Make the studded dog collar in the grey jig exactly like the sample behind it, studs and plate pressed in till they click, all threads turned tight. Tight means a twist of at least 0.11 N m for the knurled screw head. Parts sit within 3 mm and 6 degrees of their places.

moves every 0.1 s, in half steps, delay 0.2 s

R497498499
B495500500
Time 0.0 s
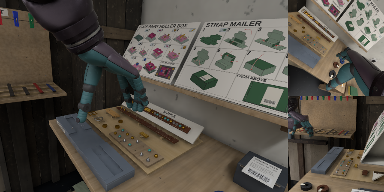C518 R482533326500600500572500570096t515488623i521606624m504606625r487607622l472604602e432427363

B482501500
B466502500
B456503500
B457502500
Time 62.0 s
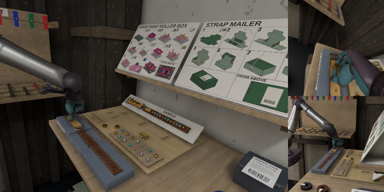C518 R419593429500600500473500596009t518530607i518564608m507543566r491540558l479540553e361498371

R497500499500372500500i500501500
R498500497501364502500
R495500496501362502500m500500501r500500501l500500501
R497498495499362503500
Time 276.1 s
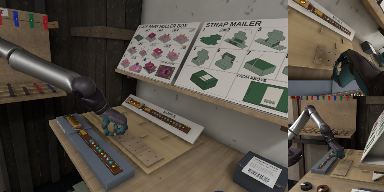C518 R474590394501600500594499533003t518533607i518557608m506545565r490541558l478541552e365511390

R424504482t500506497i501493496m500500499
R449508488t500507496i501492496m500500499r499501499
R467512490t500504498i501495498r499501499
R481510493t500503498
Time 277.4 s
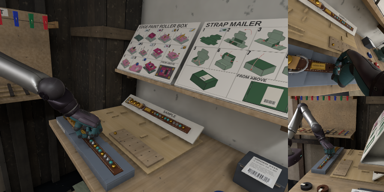C518 R451593390500600500594500533003t518533607i518557608m507545564r490543557l478541551e345508382

R501508497
hold
hold
Rt500504498i501495497
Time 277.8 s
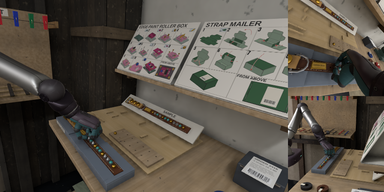C518 R451594390500600500595500533003t518533607i518557608m507545564r490543557l478541551e346507382

Rt500505497i501494496m500500499r500500499
Rt500506497i501493496
Rt500507497i501492496
Rt501513493i503486492m500500501r500500501
R501504497t503522486i505479485l501500501
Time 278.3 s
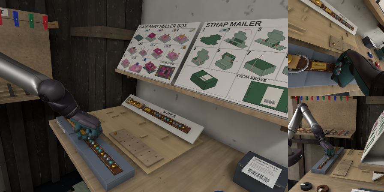C518 R451594390500600500595500533003t518533607i518557608m507545563r490542556l478541551e346507382

R498508497t503523485i505478483
R498514497t503525484i506477483r500500499
R498520497i506476482m500500499l500500499
R497526495t503525483
R497528495t504526483r500501499
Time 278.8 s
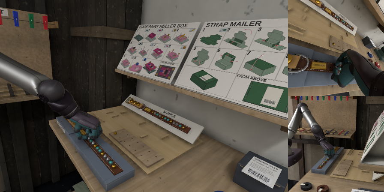C518 R451594390501600501595499532003t518534606i518558608m507545564r490542557l479541552e346507382

hold
hold
hold
R499512498t502520489i504480488
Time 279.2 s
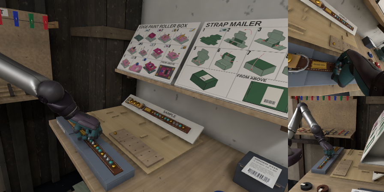C518 R451595390501600501595499533003t518534606i518558607m507545563r490543556l478541551e347507382

R500502500t500507497i501492497
R502498499t500499500i500501500
R502496499t500496501i500503500
R503486501t500494501i499505500
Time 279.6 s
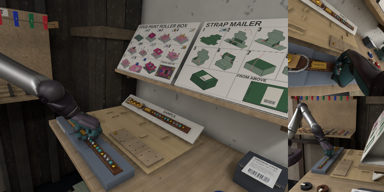C518 R451595390500600500595500533003t518534606i518558608m507545563r490543556l478541551e346507382

R508478505t500496500i499506500m500500501
R520474516t500499499m500499505r500500503l501498503e507504510
R535478528t500501500m500498507r500498506l501498505e523508521
R555484545m500499507r500496505e542516535
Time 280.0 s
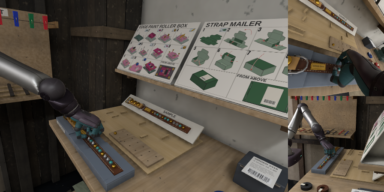C518 R452593391500600500594500533011t518528606i518564607m507544564r490543556l478541551e346508383

R571492559m500500505r500498505e558528549
R581498569t499500500m500501504r500499504l500500502e566536555
R582502571r500501503e568540554
R570508560r500500502l500500502e560538545
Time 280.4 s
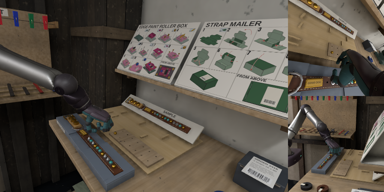C518 R461590399500600500595500533010t518529606i518565607m507543572r490540563l479539556e351511388

R554514543r500500501l500500502e548532533
R533520526e533522522
R518522512e520514513
R508516505e510506508
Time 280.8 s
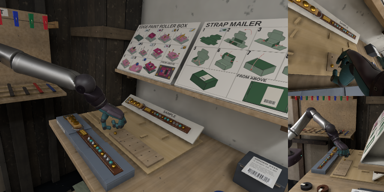C518 R473592409500600500594500533010t517529606i518565607m507544574r490540566l478539559e362517396

Re504502502
hold
hold
hold
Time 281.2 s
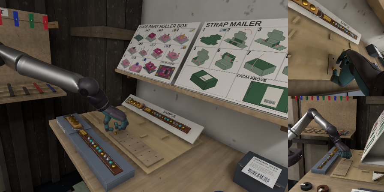C518 R474594410500600500595500533010t517529606i518565607m507544574r490540566l478539559e364519397

R499508498
R501516497
R501520497
R500516496
hold
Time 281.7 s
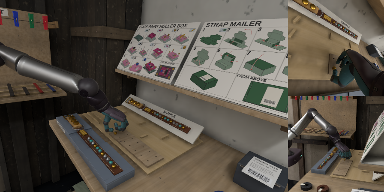C518 R474596410500600500594500533010t517529606i518565607m507544574r490540566l478539559e364519397

R499504498
hold
Rt500505500i500496500
hold
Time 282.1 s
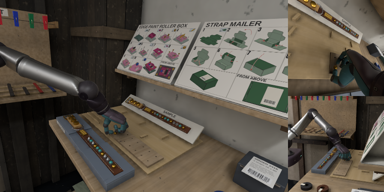C518 R474598410500600500595500533010t517529606i518565607m507544574r490540566l478539559e365519398

Ri500496500
Ri500495500
Rt500496500
Ri500495500
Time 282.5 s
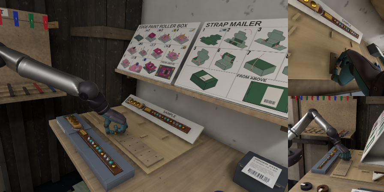C518 R474598410500600500595500533004t517533606i518561608m507544574r490540566l478539559e365519398

Rt500499500i500499500
Rt501505498i501498498m500500499r500500499
Rt501509497i501495497m500500497r500500497l501500497
Rt501509496i501493496
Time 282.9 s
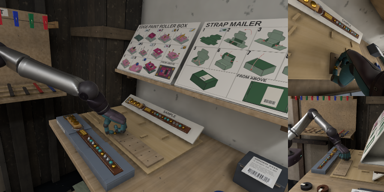C518 R474598410500600500595500533005t517530606i519557608m507544574r490540566l478539559e365519398

R501498497m500500497r500500497
R501492497t501509496i502491496m500500497r500500497l501501498
R500484496m500500497l501501498
R497476495t500506497i501494497m500500497r500500497l500500498
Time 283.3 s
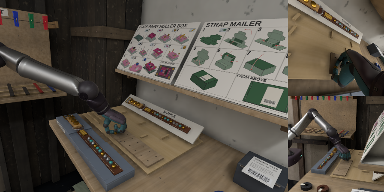C518 R474598410500600500595500533002t518533606i518557608m507544571r490540563l479539556e365519398

R493470493m500500497l500500498
R480468484m500500497r500501497l500500498
R464468473i501494496m500500497l500501498
R437476457
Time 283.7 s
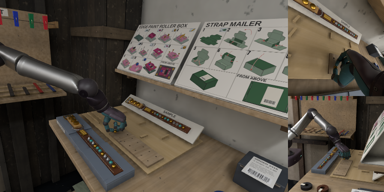C518 R474595410500600500595500533002t518533607i519557608m507544567r490540559l479540554e364519397

R416488444i501493496m500501498r499501499l500501499e425464453
R408496438l500501499e420464447
R412500440t501507496r500501499e423470447
R427502450t501508496i502492495r500501499e436478456
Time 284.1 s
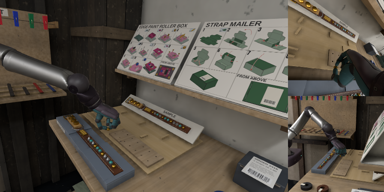C518 R465591404500600500594500533002t517533607i518557608m507544564r490541557l478541552e355514392

R443506460i502491495r500501499e449486466
R461508473r500501499e467492478
R475512480e480496487
R487510487e490498495
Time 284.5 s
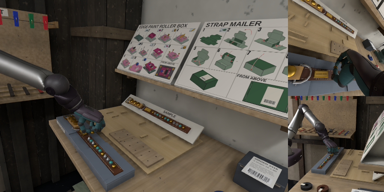C518 R452591396500600501595499533003t518533607i519557608m507545563r490542556l478542551e344510384

Re496500498
R498500497
hold
hold
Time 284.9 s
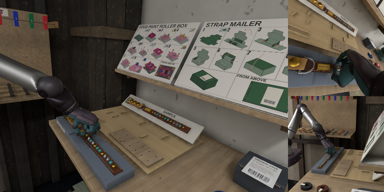C518 R449592394500600500594500533003t518533607i519557608m507545563r490543556l478542551e341509382

hold
R501502497
R501506497
R501508497
R501508497
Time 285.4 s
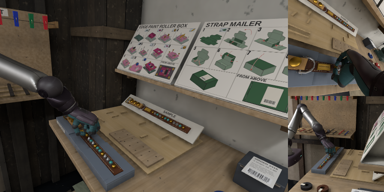C518 R448593394500600500594500533003t518533607i519557608m507545563r490543556l478542551e341509382

R501508497
R501508497
hold
hold
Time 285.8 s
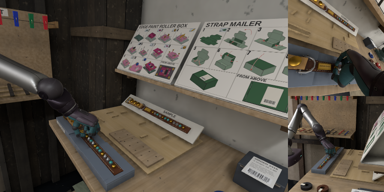C518 R448594394500600500595500533003t518533607i519557608m507545563r490543556l478542551e342509383

hold
R501504497t501515492i502486491m500500501r500500501l500500501
R499506498t503523485i505479484
R498512497t503525483i504477482
R498516497t504526482i505476481m500500499
